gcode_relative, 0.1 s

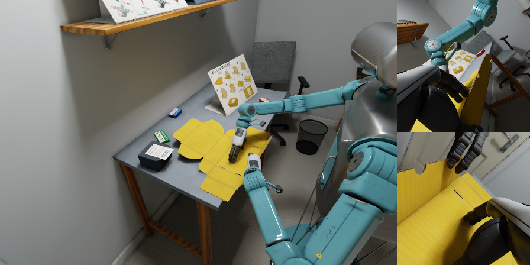R 509 -8 14, 2 3 -100, 2 100 3, 96, tips 15 -13 123, 21 104 125, 4 107 125. L 400 94 57, 19 -44 -88, -36 80 -48, 53, tips 15 -13 124, 21 -81 126, 4 -80 125. Base. Camera 239 736 734, 44 -67 -60, -85 -52 -5

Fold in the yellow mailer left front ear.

T1 G91 G1 X0.0 Y0.0 Z0.0 A0.0 B0.0 C0.0 S88.7
T1 M100 (thumb) -0.4 1.1 -0.7
T2 G91 G1 X1.7 Y12.7 Z-5.4 A4.1 B1.6 C1.2 S52.5
